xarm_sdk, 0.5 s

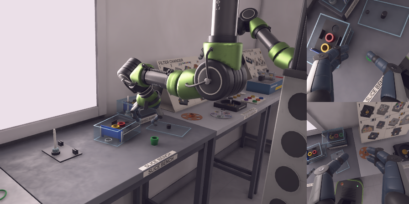R 500 -160 332, 67 12 -74, 17 -99 0, 43, tips 0 -31 146, 12 29 147, -12 29 147. L 440 186 104, 47 -21 -86, -66 -73 -18, 42, tips 0 30 145, 12 -29 146, -12 -30 147. Camera -434 728 478, 80 -53 -28, -54 -84 4
right.set_servo_cartesian([500.2, -159.8, 331.5, -179.8, -42.6, 9.8])
right.set_gripper_position(289)
right.move_thumb(0.0, -30.8, 145.7)
right.move_index(11.5, 29.2, 146.9)
right.move_middle(-11.5, 29.2, 146.9)
left.set_servo_cartesian([440.2, 186.1, 103.7, -168.2, -28.9, -47.9])
left.set_gripper_position(286)
left.move_thumb(0.0, 30.0, 145.0)
left.move_index(11.5, -28.9, 146.4)
left.move_middle(-11.5, -30.1, 146.9)

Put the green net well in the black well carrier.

right.set_servo_cartesian([500.4, -159.4, 331.5, -179.9, -42.6, 9.8])
right.move_thumb(0.0, -30.5, 145.1)
right.move_index(11.5, 29.6, 146.9)
right.move_middle(-11.5, 29.6, 146.9)
left.set_servo_cartesian([409.2, 158.7, 62.5, -168.4, -29.3, -48.5])
left.set_gripper_position(288)
left.move_thumb(0.0, 29.6, 145.0)
left.move_index(11.5, -29.0, 146.4)
left.move_middle(-11.5, -30.0, 146.9)
